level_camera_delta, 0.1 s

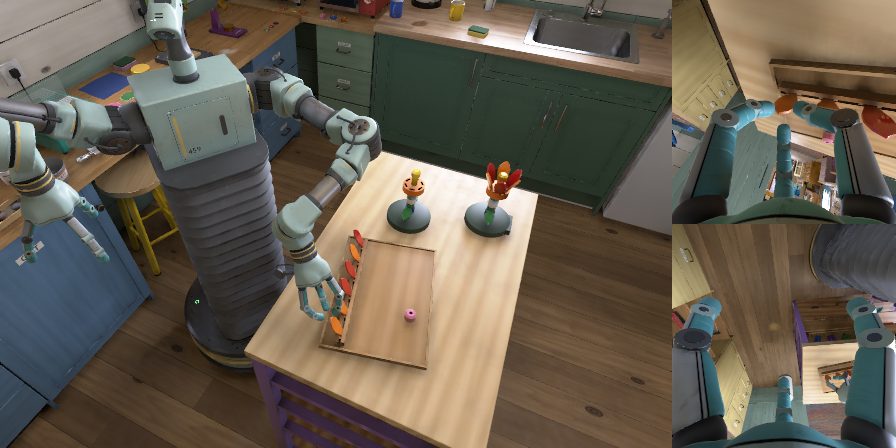R -528 645 563, 0 100 0, 87 0 49, 142, tips 0 -82 147, 71 41 147, -71 41 147. L -24 893 556, 31 85 -42, -15 48 86, 25, tips 0 21 147, 18 -11 146, -18 -10 146. Base. Camera 991, 0 73 69, 100 0 0

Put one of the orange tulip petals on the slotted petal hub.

R500500500 L505508496500500500501t500500500i500500500m500499500 B500500500
